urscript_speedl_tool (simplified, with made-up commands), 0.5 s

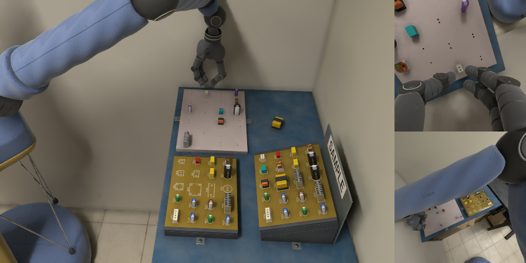R 44 866 1251, -7 100 0, -87 -6 50, 14, tips 0 -19 177, 15 18 178, -15 17 178. Base. Camera 928, 0 67 74, 100 0 0

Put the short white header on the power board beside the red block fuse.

speedl(in_tool([-0.005, 0.001, 0.025, 0.00, 0.01, 0.00]), a=5)
rq_move(231)
set_thumb([0.000, 0.000, 0.000])
set_index([0.000, 0.000, 0.000])
set_middle([0.000, 0.000, 0.000])
set_base([0.000, 0.000, 0.000])
